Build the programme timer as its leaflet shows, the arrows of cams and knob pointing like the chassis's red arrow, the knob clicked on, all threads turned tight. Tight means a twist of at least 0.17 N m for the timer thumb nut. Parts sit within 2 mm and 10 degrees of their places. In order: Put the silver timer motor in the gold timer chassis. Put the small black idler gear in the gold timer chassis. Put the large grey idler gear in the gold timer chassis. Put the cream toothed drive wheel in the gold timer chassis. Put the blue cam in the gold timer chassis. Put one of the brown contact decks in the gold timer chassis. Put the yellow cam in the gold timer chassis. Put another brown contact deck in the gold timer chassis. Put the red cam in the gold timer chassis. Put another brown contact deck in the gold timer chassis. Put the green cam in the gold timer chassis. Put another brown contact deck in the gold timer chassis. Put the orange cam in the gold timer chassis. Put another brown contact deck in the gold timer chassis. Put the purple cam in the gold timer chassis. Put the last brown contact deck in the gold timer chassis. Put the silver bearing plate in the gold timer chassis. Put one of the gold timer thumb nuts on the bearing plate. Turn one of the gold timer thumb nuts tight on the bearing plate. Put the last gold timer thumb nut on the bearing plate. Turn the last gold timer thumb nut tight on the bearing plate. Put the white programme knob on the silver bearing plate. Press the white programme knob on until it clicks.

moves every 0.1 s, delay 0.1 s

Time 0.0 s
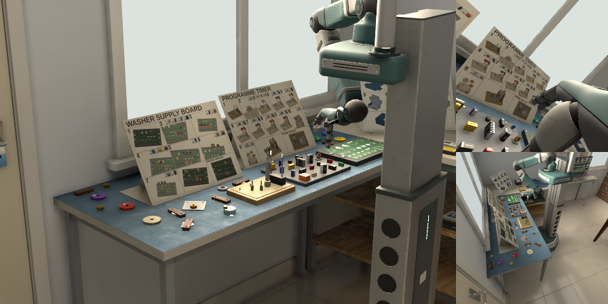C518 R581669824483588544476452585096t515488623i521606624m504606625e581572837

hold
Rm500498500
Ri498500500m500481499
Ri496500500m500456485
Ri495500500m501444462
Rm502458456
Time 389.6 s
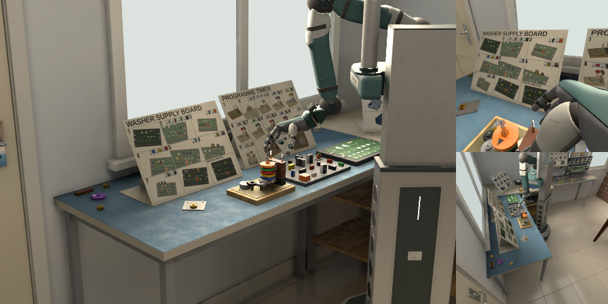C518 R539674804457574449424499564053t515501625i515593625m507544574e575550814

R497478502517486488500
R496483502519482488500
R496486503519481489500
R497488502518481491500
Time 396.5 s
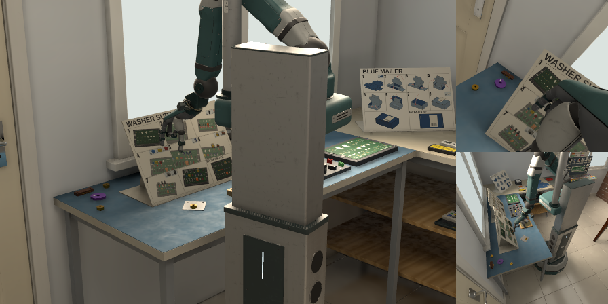C518 R450660764488598488430500571053t515501625i515593625m507544574e499524741

B500500530
hold
R500500501
hold
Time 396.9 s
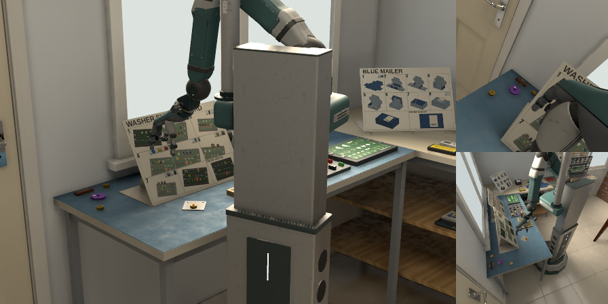C518 R445660757488598487425500566053t515501625i515593625m507544574e495524737

hold
hold
R496498501502496498500t500502500i500498500
R489496504505491496500t500504500i500495500
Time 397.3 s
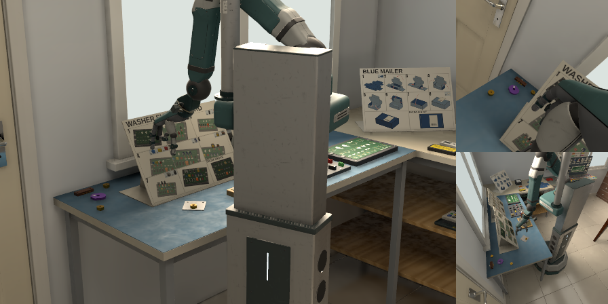C518 R444660757490599488423500564052t515501625i515593625m507544574e495524737

R477494508508486495500t500504500
R465493513510483494500t500504500i500495500
R453495519508486495500
R445497524504492497500t500507500i500493500m500500497
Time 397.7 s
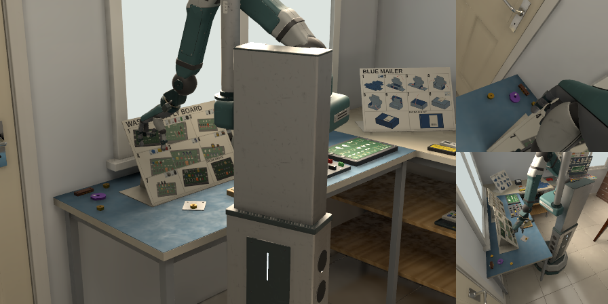C518 R434658762498600498412500548046t515505624i515588625m507544574e494525736

R441499526t500501500i500498500m499500500
R441500526501499501500i500501500m500500501
R442501525501498501500t500498500m500500502
R444505524503495500500
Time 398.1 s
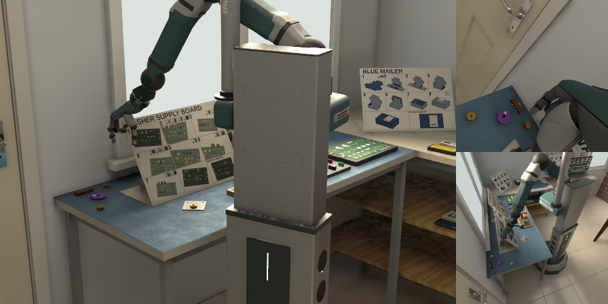C518 R409658773501600500410501544042t515507625i515585626m506544574e487535739

R455516518508488498500
R467527511513481497500
R481533505516478497500
R490535502518477498500
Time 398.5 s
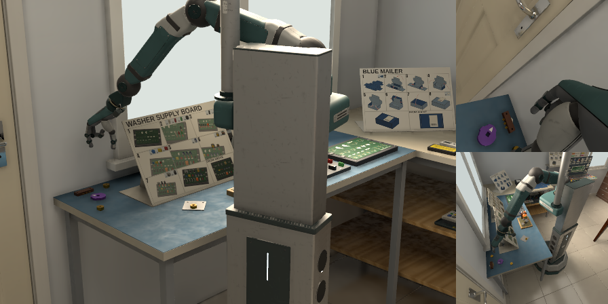C518 R392666780504599514403500525043t515507625i515586625m506544574e478552742

R494537500519477499500
R494538499519478500500
R494538499519481502500
R495536500518483503500
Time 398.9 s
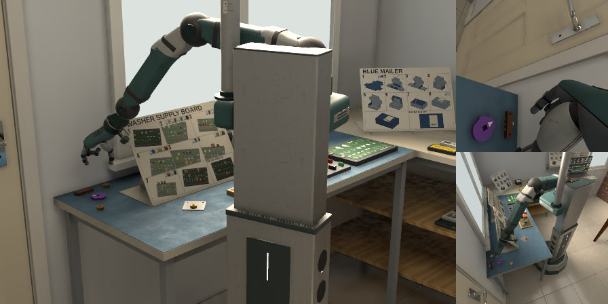C518 R388683782495590544401500489043t515507625i515586625m506544574e474570741

R496529500514488503500
R498520500510492502500
R499510499505496501500
hold
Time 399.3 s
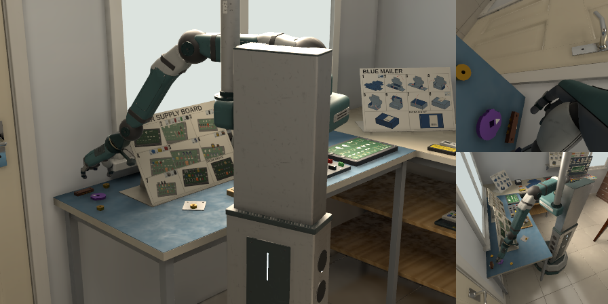C518 R386692782486582555403500476043t515507625i515586625m506544574e473578741

hold
hold
R500510501498502500500t500502500i500498500
R500521501496504499500t500506500i500493500m500500498
R500529501494505499500t500502500i500498500m500500499
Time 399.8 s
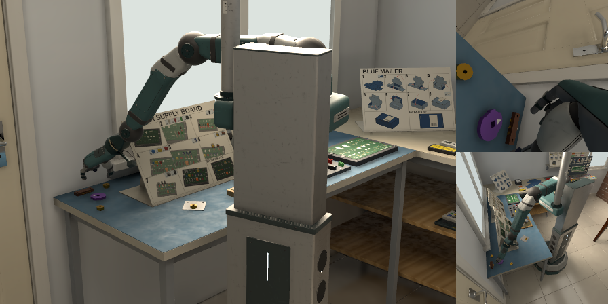C518 R386693782487582555403500477043t515507625i515586625m506544574e473581741

R499531502493506499500t500499500i500502500m500500501
R499528501494506499500m500500501
R499522500495504499500
R500512500
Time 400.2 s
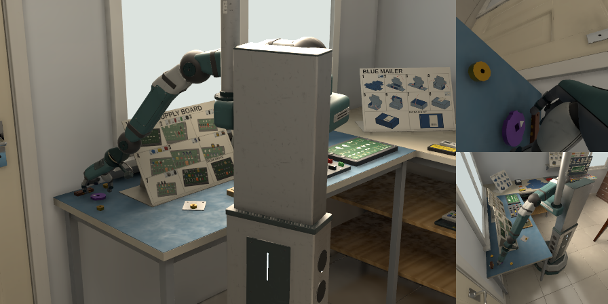C518 R386706783492588548401500485041t515508625i515585626m506544574e474594741

R500504500499501500500
hold
hold
Rt500504500i500496500
